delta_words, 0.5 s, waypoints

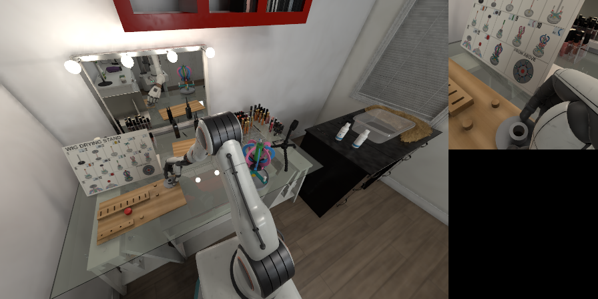R -330 768 534, -32 87 -38, -77 -1 64, 30, tips 21 31 176, 22 102 178, 9 62 105, -14 57 93, -30 56 85. Base. Camera 802, 0 69 72, 100 0 0

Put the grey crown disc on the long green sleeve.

R up 1 tipaway 0 close 10t500507500i500492500m500500500r500500500l500500499 B500499500
